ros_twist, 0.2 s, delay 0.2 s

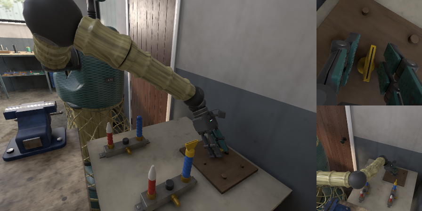R 850 102 45, 63 1 -77, 1 -100 0, 38. Base. Camera 1009 -400 434, -64 64 -41, 69 72 5

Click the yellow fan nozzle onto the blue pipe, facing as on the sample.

twist: {linear: {x: 0.000, y: 0.000, z: 0.000}, angular: {x: 0.00, y: 0.00, z: 0.00}}
gripper: {position: 0.000}
cmd_vel: {linear: {x: 0.000, y: 0.000}, angular: {z: 0.00}}
